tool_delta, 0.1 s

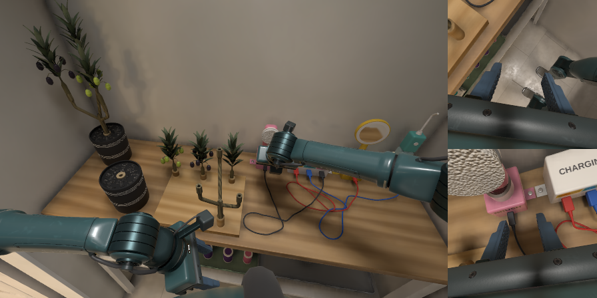R 160 506 490, 12 82 55, 98 0 -21, 42. L -31 502 180, 49 86 12, 25 -1 -97, 61. Base. Head 8 42. Camera 580, 0 67 74, 100 0 0

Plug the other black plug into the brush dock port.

R506534456495500509501 L493478485514494474535 B500500500
